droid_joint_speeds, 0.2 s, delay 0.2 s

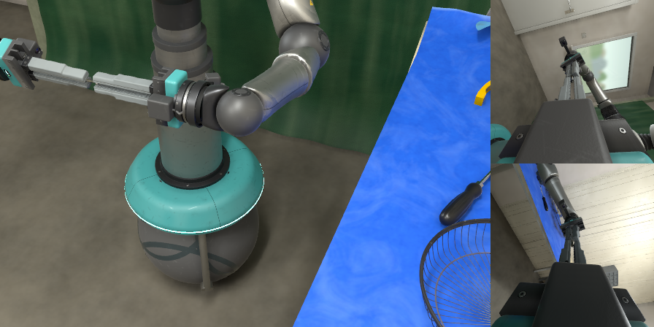R joints 67 44 -89 91 -1 43 -3, 416 43 210, -1 100 0, 33 0 94, 6. L joints 24 31 -10 86 121 -83 9, 416 81 210, 1 -100 -1, -12 -1 99, 6. Torso joints 187. Camera 1119 605 823, -68 -28 -68, -36 93 -2

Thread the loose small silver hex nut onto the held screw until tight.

[0.35, -0.05, -0.49, -0.01, 0.48, 0.05, 1.85, 1.00, -0.02, -0.24, 0.28, 0.00, -0.27, -0.22, -2.07, 1.00, -0.001]
